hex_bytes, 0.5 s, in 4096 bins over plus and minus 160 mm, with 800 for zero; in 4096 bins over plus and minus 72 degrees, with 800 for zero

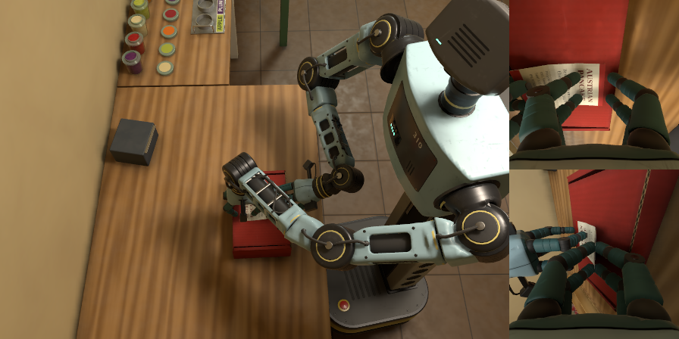R 31 1219 527, -80 60 -3, 60 80 3, 0, tips 19 -4 131, 19 7 131, -19 6 131, -19 -6 130. L -60 1233 522, 0 100 -1, -100 0 -3, 36, tips 18 26 132, 19 -26 131, -19 -26 131, -19 26 131. Base. Camera 2184, -2 89 46, 100 3 0

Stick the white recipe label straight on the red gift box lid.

7FC8007FF800800800FF18008008008008008008008008008007F27FE80D80180C800800800AE58008027F28008008008008008008007F47FC800800800
